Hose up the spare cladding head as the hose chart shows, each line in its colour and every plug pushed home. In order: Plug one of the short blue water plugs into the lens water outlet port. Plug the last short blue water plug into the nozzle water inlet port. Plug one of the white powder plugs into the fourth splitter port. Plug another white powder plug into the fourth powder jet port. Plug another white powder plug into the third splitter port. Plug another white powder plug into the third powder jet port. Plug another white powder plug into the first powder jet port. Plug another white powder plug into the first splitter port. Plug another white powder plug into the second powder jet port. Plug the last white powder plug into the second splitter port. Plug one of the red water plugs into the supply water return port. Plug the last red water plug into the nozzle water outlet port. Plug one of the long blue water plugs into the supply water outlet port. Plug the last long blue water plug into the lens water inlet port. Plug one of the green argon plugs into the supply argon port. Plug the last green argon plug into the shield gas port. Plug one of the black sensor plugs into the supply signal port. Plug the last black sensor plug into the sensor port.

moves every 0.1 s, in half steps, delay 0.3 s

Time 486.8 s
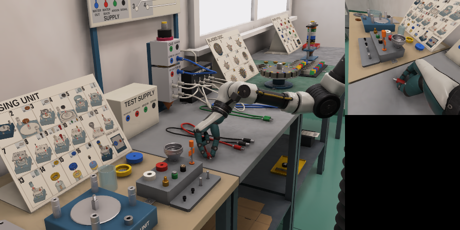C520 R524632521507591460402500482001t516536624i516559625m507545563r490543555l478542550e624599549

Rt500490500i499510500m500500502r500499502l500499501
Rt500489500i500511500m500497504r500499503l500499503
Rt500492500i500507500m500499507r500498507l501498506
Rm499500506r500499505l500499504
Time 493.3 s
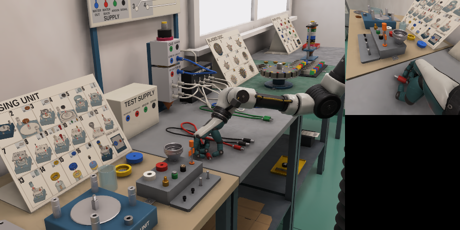C520 R524637521507591460402500481013t517527606i517567608m506544574r490540566l479539560e624599548

R502498499t500502501i500498500
R502496499t500505500i500495500
R502494499
Ri501495500
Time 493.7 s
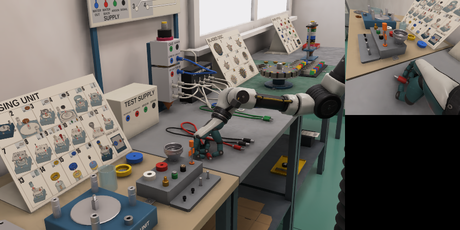C520 R524637521507591460402500481013t517527606i517567608m506543574r490540566l479539560e624599548

Ri501495500
Rt500501500i500495500
R503496501t500498500i500499499
Rt501509496i502491495m500501498r500501498l500501498
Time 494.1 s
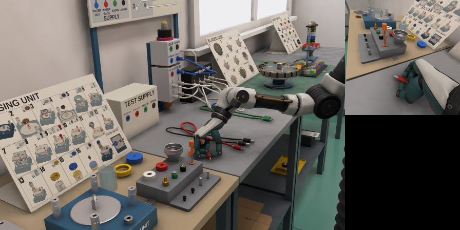C520 R524637521507591460402500481006t517532606i518562608m506543574r490540566l479539560e624599548

Rt503518491i504483489m500500497r500500497l500500497
Rt503524486i504479485m500500497r500500497
Rm500500497r500500497l501500497
Ri505479486m500500497r500500497
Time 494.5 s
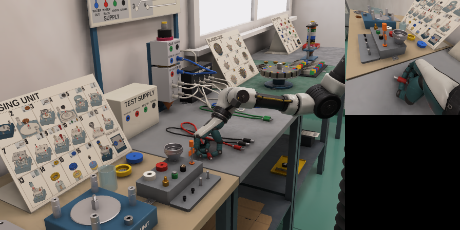C520 R524636521507591460402500481004t517532606i519558607m506543574r490540566l479539559e624599548

Rm500500497r500500497l501501498
R502492499m500500497r500500497l500500498
R501474502
R501450504i505478484m500500497r500501497l500500498
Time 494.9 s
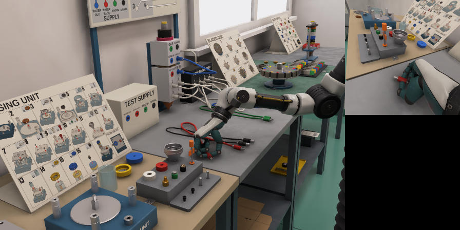C520 R524636521507591460402500481001t517535606i519558607m506544570r490540562l479539556e624599548

R502430511501506497500
R503424519502516492500m500500497l500501498
R503440537504530488500
R505462550503540483500m500501498r499501499l500501499
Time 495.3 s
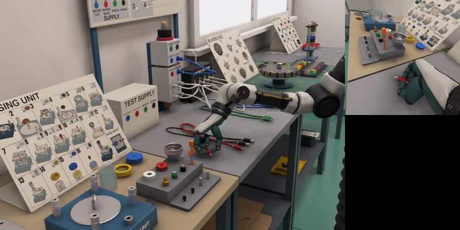C520 R524631522507591460402499481001t517535606i518558608m506544566r491540559l479539553e624599550

R507480558505546482500
R507484560505550482500
R507490558503552486500m500501500r500502499l500501499
R509492557504554488500
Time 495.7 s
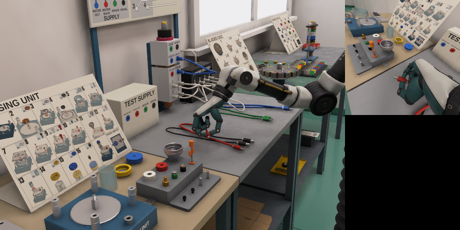C520 R524620528507592460400506498001t517535606i518558608m506544563r490541557l479540552e622597553

R511494555502554489500
R508494552502552492500
R506494542504542495500
R506494527503528498500
